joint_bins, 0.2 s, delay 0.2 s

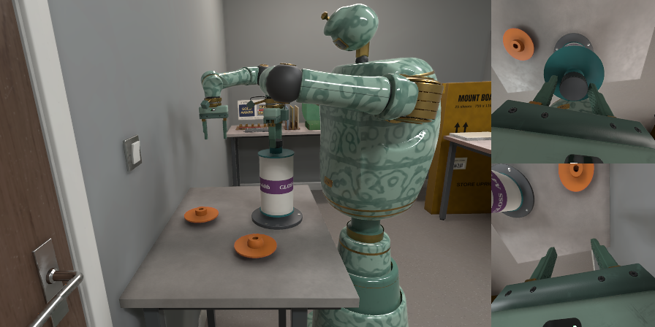R joints 121 52 -116 94 -106 101 -71, 494 -312 289, 0 1 -100, 98 -21 0, 66. L joints 105 -6 -87 100 136 -110 -71, 301 -102 289, -1 1 -100, -55 -83 0, 58. Torso joints 379. Base. Camera 580 888 504, -16 -95 -27, -98 18 -4

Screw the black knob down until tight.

128 128 128 128 128 128 128 152 145 127 115 128 132 151 194 135 128 128 128 128
